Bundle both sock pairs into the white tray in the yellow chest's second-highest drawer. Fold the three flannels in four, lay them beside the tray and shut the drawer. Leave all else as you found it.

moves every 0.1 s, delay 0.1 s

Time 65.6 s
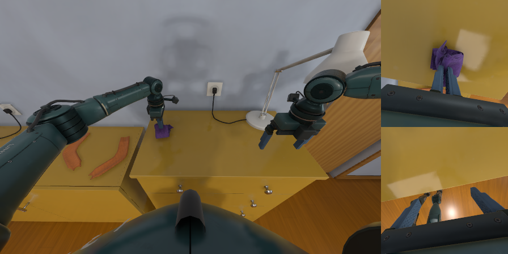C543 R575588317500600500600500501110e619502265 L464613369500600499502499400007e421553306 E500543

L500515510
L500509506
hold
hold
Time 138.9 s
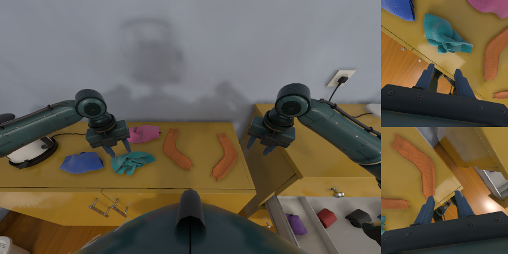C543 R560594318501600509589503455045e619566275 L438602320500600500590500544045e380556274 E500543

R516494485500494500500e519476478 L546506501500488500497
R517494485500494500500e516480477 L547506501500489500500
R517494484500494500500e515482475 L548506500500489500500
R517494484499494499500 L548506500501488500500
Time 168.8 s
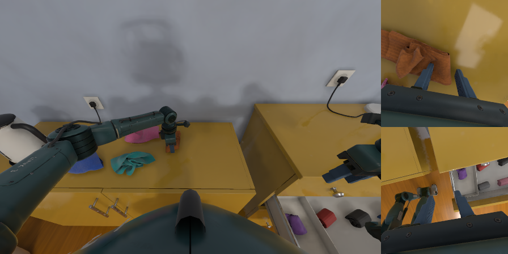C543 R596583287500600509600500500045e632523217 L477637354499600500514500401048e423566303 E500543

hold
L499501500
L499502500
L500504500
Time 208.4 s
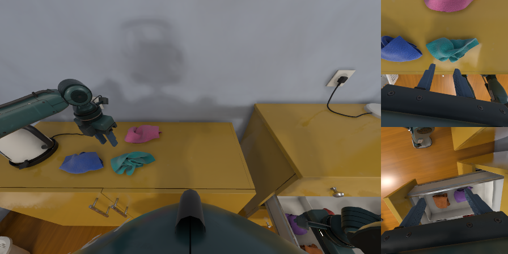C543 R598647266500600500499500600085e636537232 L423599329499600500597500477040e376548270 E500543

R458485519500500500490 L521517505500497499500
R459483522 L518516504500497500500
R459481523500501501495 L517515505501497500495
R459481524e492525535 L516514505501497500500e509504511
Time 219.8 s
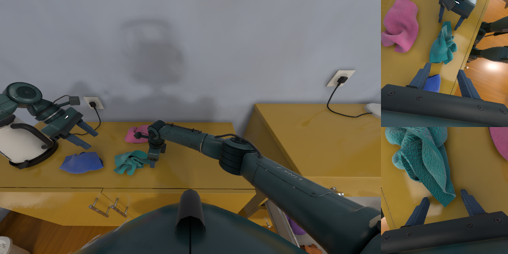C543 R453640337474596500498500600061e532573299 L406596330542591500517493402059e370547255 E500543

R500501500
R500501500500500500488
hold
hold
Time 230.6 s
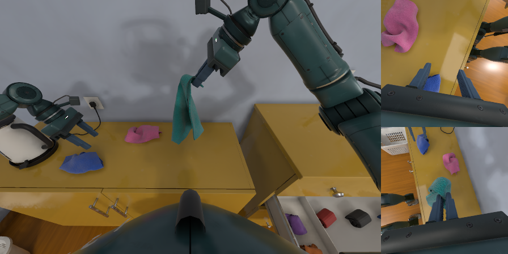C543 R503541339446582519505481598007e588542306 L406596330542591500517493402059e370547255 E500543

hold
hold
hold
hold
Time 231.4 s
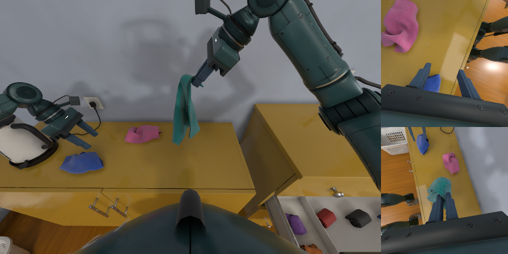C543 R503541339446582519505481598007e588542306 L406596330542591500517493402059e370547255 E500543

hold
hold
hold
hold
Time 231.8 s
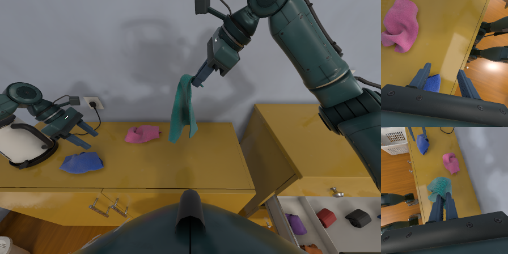C543 R503541339446582519505481598007e588542306 L406596330542591500517493402059e370547255 E500543

hold
hold
hold
hold
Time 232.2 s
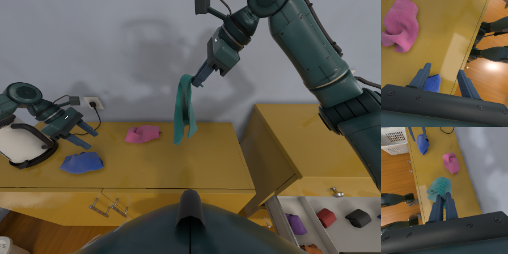C543 R503541339446582519505481598007e588542306 L406596330542591500517493402059e370547255 E500543

hold
hold
hold
hold
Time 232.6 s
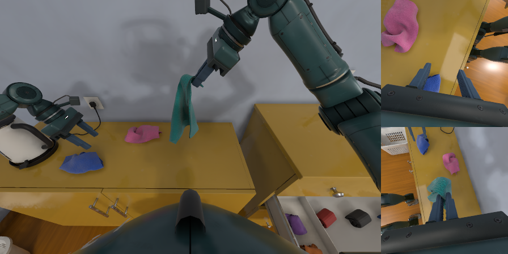C543 R503541339446582519505481598007e588542306 L406596330542591500517493402059e370547255 E500543

hold
hold
hold
hold
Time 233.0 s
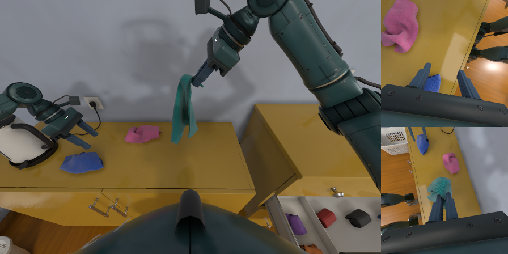C543 R503541339446582519505481598007e588542306 L406596330542591500517493402059e370547255 E500543

hold
hold
hold
hold
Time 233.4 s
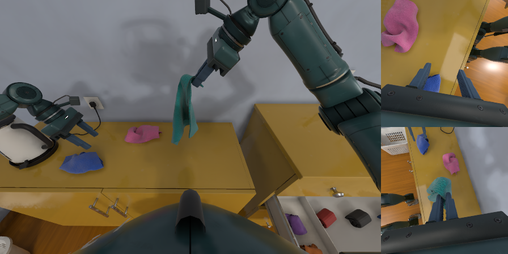C543 R503541339446582519505481598007e588542306 L406596330542591500517493402059e370547255 E500543

hold
hold
hold
hold
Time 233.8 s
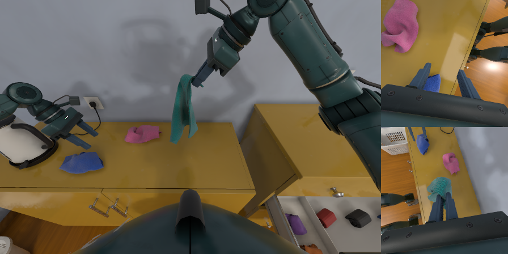C543 R503541339446582519505481598007e588542306 L406596330542591500517493402059e370547255 E500543

hold
hold
hold
hold
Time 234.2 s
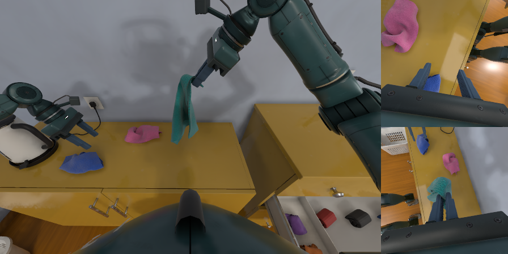C543 R503541339446582519505481598007e588542306 L406596330542591500517493402059e370547255 E500543

hold
hold
hold
hold
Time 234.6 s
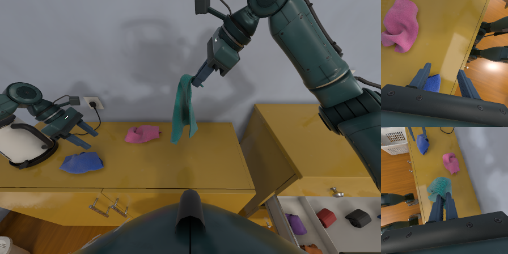C543 R503541339446582519505481598007e588542306 L406596330542591500517493402059e370547255 E500543

hold
hold
hold
hold
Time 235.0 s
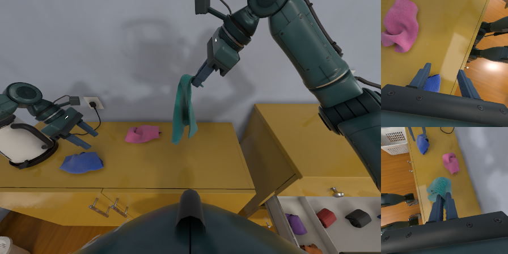C543 R503541339446582519505481598007e588542306 L406596330542591500517493402059e370547255 E500543

hold
R500500500500501500500 L501500501500500499500
R500499500499507501500 L506501502501500495500
R500499499497513501500 L511501504502501491500
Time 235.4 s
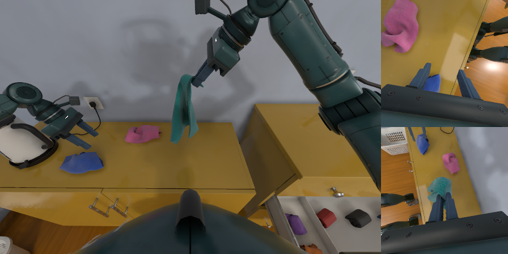C543 R503541339446582519505481598007e588542306 L406596330543591500517493402059e370547255 E500543

R500499498496516501500 L514501505502501489500
R501499499496517501500 L514501506502501488500
R501499499496517500500 L514501506502501488500
R501499499496517500500 L514501505502501488500
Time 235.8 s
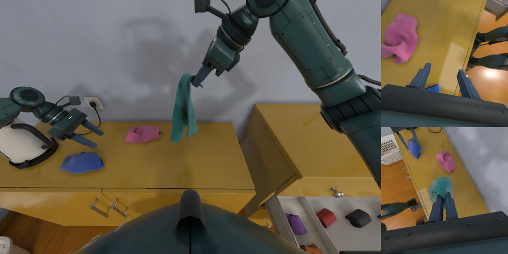C543 R503541338451583527530486595007e588540306 L412597332557582502514493401059e370550256 E500543

R500499498496517501500 L514501505502501488500e502503506
R500499498496517501500 L514500505502502488500
R501499499496517501500 L514500506502501489500
R501499499496517501500 L513501505501501489500
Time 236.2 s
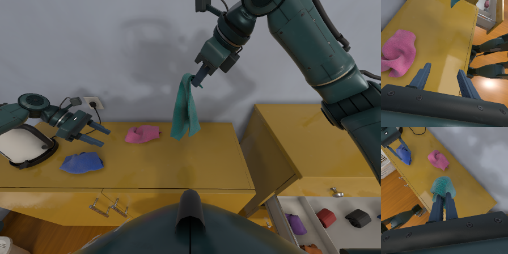C543 R503541338457584533550491586007e587538307 L418597334569572503511494401059e371551257 E500543

R501499498496517501500 L513501505501501488500
R501499498496517500500 L513500505502501488500
R501500498496517500500 L514500505502501488500
R500499498496516501500e498484499 L513501505502501488500
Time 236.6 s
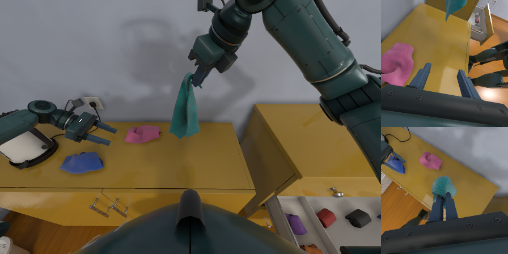C543 R504540337465586538570497572007e585535308 L423597336581559503508494401059e372554260 E500543

R501499498496517501500e502480497 L513501505502501488500
R502498498496517501500e499478497 L513500505502501489500
R501499497496517501500e498479497 L513499505502501489500
R501500497495517501500 L513500505502502488500
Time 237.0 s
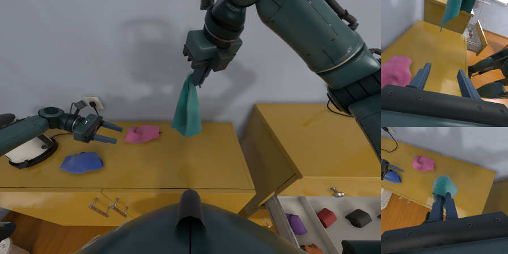C543 R504540336474588540585501552007e584528307 L429597339590544503506496400059e374559262 E500543

R501500498496516501500e495484498 L512500505502501488500
R501499498496516501500e495482497 L513500505502501488500
R501498497496517501500 L513500505502501489500e511520507
R501499497496517501500e494484497 L512500505501501489500e513524506
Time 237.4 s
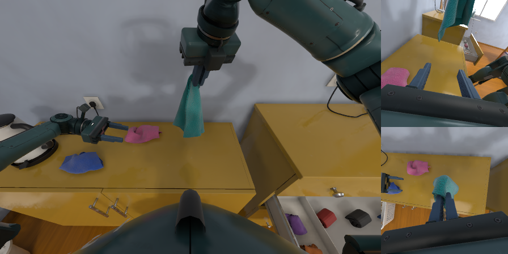C543 R505540335483590540595505530007e582520306 L434597341596527502503498400059e378564266 E500543

R501500497496517500500e495480495 L512501505501501488500e515524506
R501499497496515500500e496480494 L512500504502501489500e514521506
R500499498497510501500 L508500502501501493500
hold
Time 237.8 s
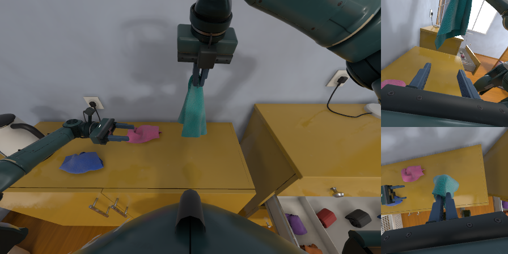C543 R505539334493592537600506505007e580513304 L440597343599511501501500400059e384574268 E500543

hold
hold
hold
hold
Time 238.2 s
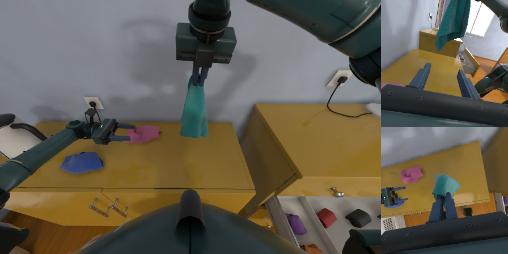C543 R505539334493593537600507502007e580512304 L440597343600509501501500400059e384575269 E500543

hold
hold
hold
hold
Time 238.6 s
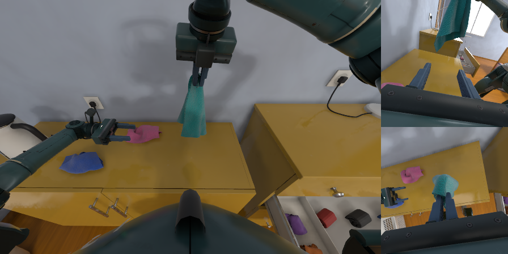C543 R505539334493593537600507502007e580512304 L440597343600509501501500400059e384575269 E500543

hold
hold
hold
hold
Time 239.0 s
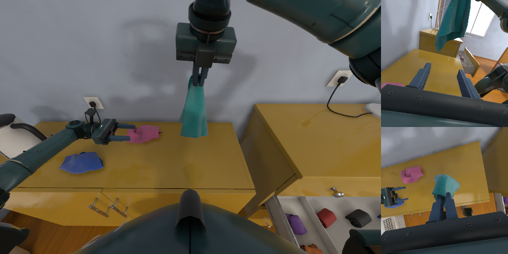C543 R505539334493593537600507502007e580512304 L440597343600509501501500400059e384575269 E500543

hold
hold
hold
hold
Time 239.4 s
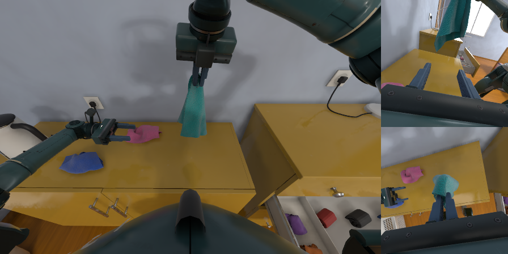C543 R505539334493593537600507502007e580512304 L440597343600509501501500400059e384575269 E500543

hold
hold
hold
hold
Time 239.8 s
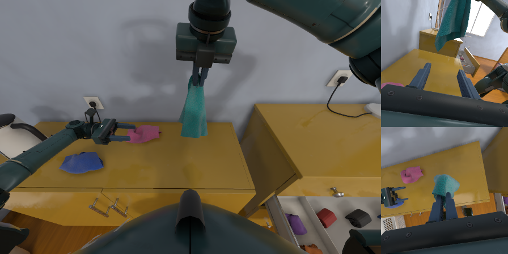C543 R505539334493593537600507502007e580512304 L440597343600509501501500400059e384575269 E500543

hold
hold
hold
hold
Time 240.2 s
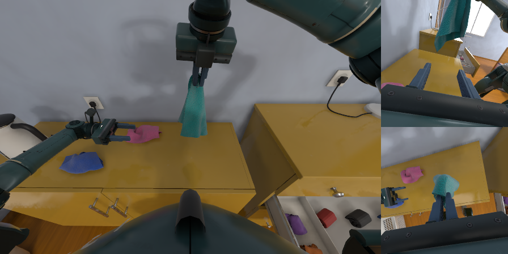C543 R505539334493593537600507502007e580512304 L440597343600509501501500400059e384575269 E500543

hold
hold
hold
hold
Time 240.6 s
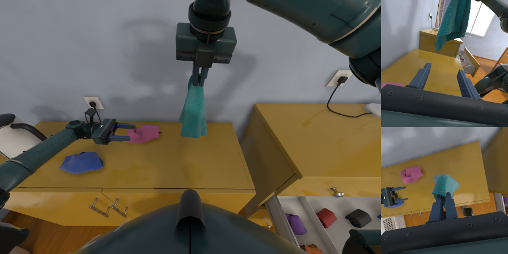C543 R505539334493593537600507502007e580512304 L440597343600509501501500400059e384575269 E500543

hold
hold
hold
hold
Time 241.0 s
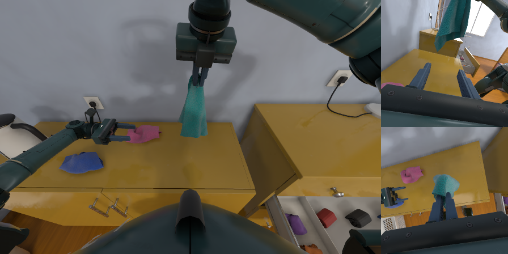C543 R505539334493593537600507502007e580512304 L440597343600509501501500400059e384575269 E500543

hold
hold
hold
hold
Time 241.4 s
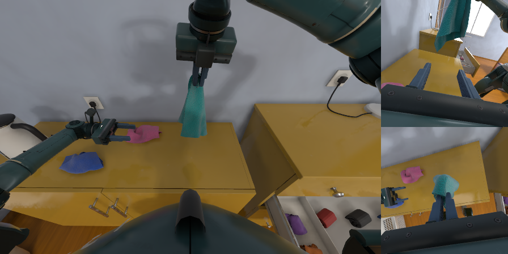C543 R505539334493593537600507502007e580512304 L440597343600509501501500400059e384575269 E500543

hold
hold
hold
hold
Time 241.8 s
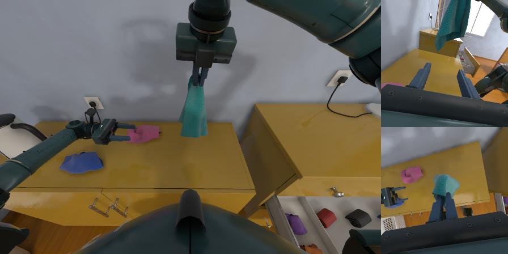C543 R505539334493593537600507502007e580512304 L440597343600509501501500400059e384575269 E500543

hold
hold
L513493493500500500494e497504491
L527485486500500500488e496509484
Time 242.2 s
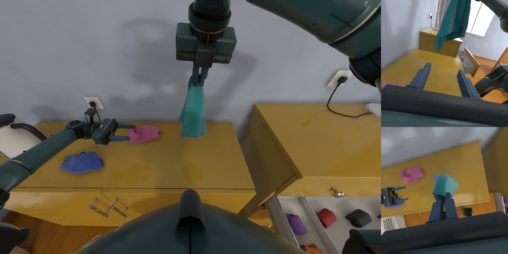C543 R505539334493593537600507502007e580512304 L440597343600509501501500400059e384575269 E500543

L533482482e497511482
L532482482500500500492e497507485
L532483482
L532483483500500500493
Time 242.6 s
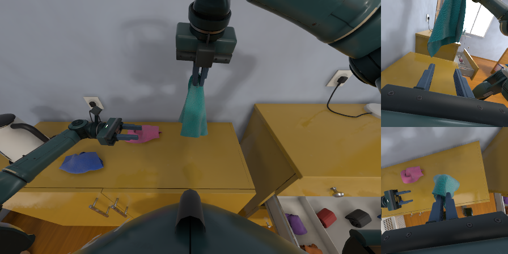C543 R505539334493593537600507502007e580512304 L453590336600509501501500400039e383579262 E500543

L532484484
L531485486
L529488489
L528492491e502500505
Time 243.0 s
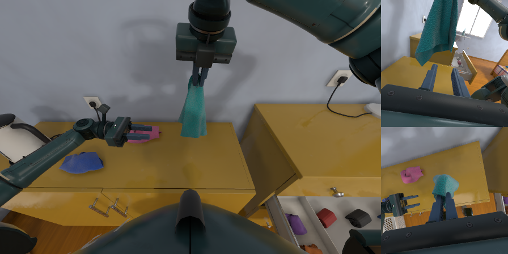C543 R505539334493593537600507502007e580512304 L468582329600509501501500400032e382579260 E500543

L528494493
L527495495
L527496496
L525497497
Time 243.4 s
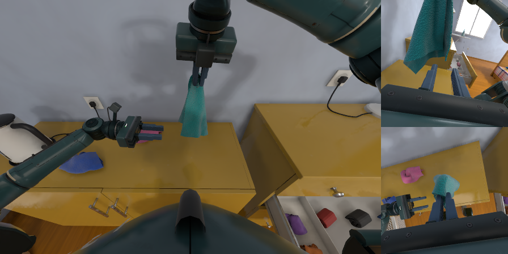C543 R505539334493593537600507502007e580512304 L478580327600509501501500400032e384579262 E500543

L523498498
L521499499
L520500500
L519501500
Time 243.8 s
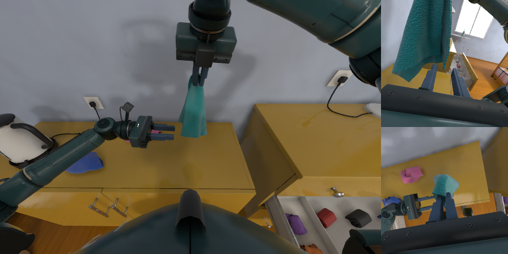C543 R505539334493593537600507502007e580512304 L490579326600509501501500400032e388582267 E500543

L519500500e508501510
L517500500e507500510
L511500500
hold
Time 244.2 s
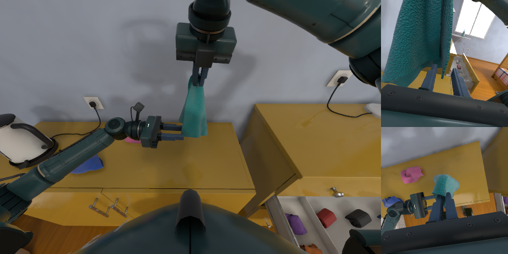C543 R505539334493593537600507502007e580512304 L497579326600509501501500400032e391583270 E500543

L500500500
hold
hold
L500500501500500500489
L499500501500501500479
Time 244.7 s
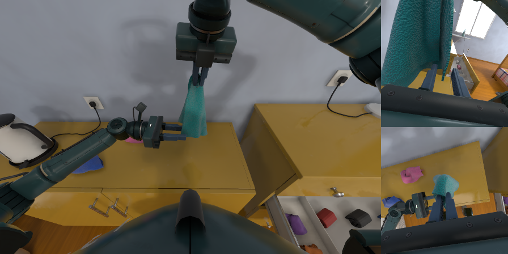C543 R505539334493593537600507502007e580512304 L498579326600509501501500400031e391583270 E500543

hold
L499500501500500500482
hold
L500501501
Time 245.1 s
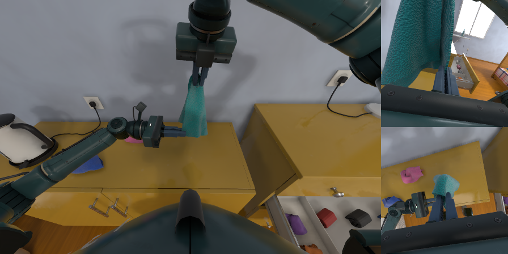C543 R505539334493593537600507502007e580512304 L497579326600509501501500400003e391583271 E500543

hold
hold
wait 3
R504503499500496498500 L495497500501500506500
R508507499500491497500 L490495501501499513500
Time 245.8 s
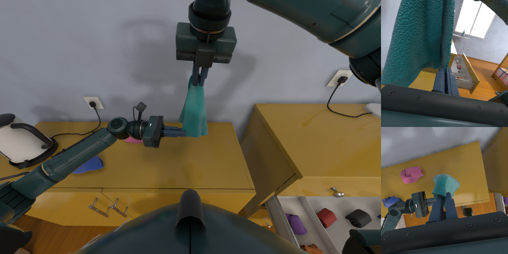C543 R505539334493593537600507502007e580512304 L497579326600509501501500400003e392583271 E500543

R510508499500489496500 L488494501501499516500
R509508499500489496500 L489494501501499516500
R508508499500489496500 L489494502501499516500
R509508499500489497500 L488494502501499516500
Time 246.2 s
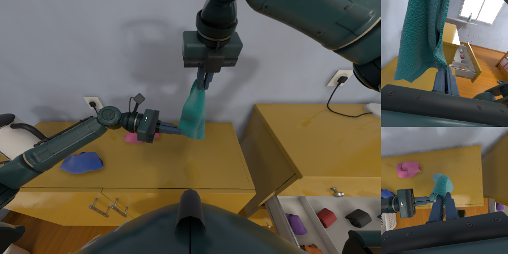C543 R509542333493593536599501517007e583515304 L493577327596529502502502400003e386573274 E500543

R509507499500489496500 L488494502501499515500
R509508499500489496500 L487494501501499515500
R509508499500489496500 L487494501501499516500e497476508
R509508499500489496500 L487493502501499516500
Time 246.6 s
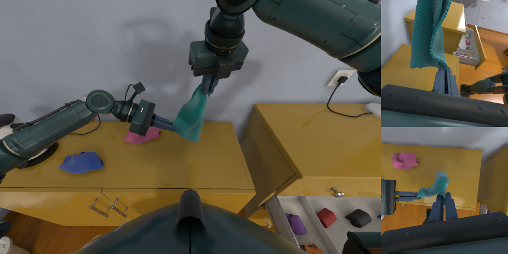C543 R512546333492594534594496533007e588517303 L488575327586550504503504400003e384563277 E500543

R509508499500489496500 L488493502501499516500
R508509499500489496500 L489494502502499516500
R507509499500489497500 L492494502503499516500
R507509499499490496500 L494494501503498516500
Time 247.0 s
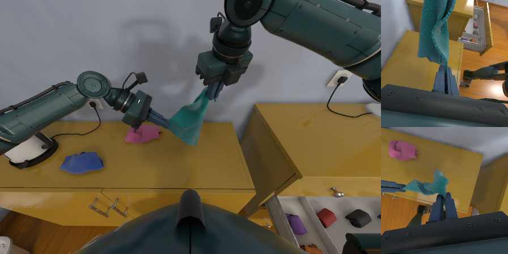C543 R516549332492594533588491547007e591520302 L482572328572569507503506400003e384555281 E500543

R507510499499491496500e506502497 L496494501503498516500
R506511499499491496500 L496494502504498516500
R506510499499491496500 L497494502504498517500
R506510499499491496500 L497493502504497517500
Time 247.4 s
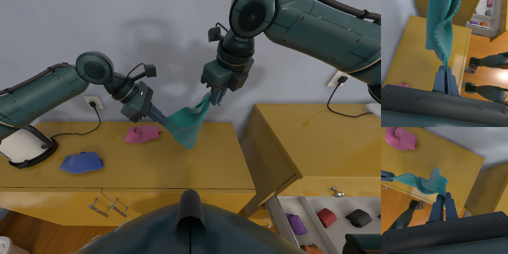C543 R519554332492595531578487561007e595522301 L480569329551585513504513401003e390546289 E500543

R506511499499490496500 L496493502504497516500
R505511499499490496500e503503499 L495493502504498516500e515478513
R506511499499491496500e504505499 L496492502504498517500
R506510499499491496500 L496492502504498517500
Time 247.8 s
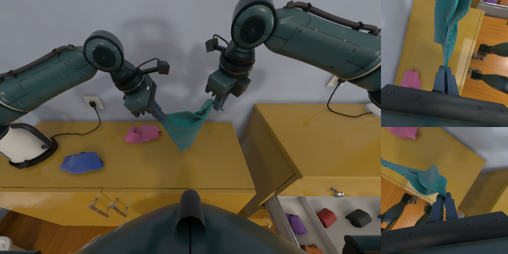C543 R521558332493596528569484570007e596524301 L478567330531593518504518402003e394540293 E500543

R506511499499491496500 L496493502504498516500
R505510499499491497500 L496493502504498515500
R503506499499494498500 L498495501503499510500
hold
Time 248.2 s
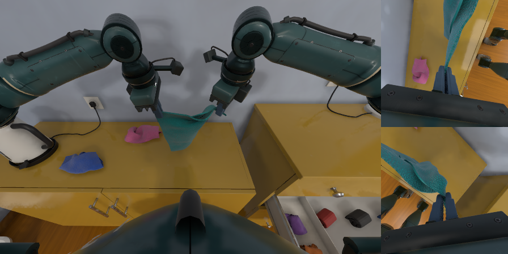C543 R524563331495596526558482579007e598527300 L477564331508597525502524403003e402532298 E500543

R500500500
hold
hold
hold
